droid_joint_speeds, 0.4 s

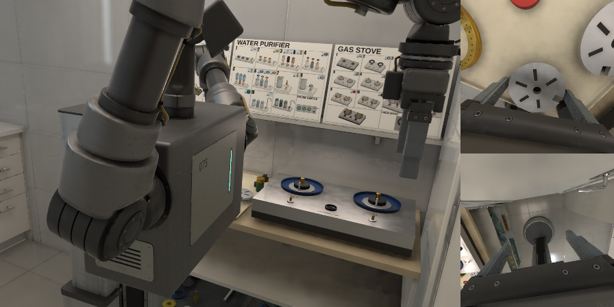R joints 164 -1 -141 92 -32 72 -172, 450 -75 479, 0 0 -100, 0 -100 0, 110. L joints 47 135 -137 121 -8 -2 -19, -110 577 25, 0 0 -100, 98 21 0, 110. Torso joints 722. Base. Camera 393 -643 631, -32 90 -30, 93 36 5

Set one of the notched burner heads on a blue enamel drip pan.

[0.00, -0.01, 0.00, -0.01, 0.00, 0.00, 0.00, 0.00, 0.00, -0.01, 0.00, -0.01, 0.00, 0.01, 0.00, 0.15, 0.000, 0.000, 0.000, 0.000]
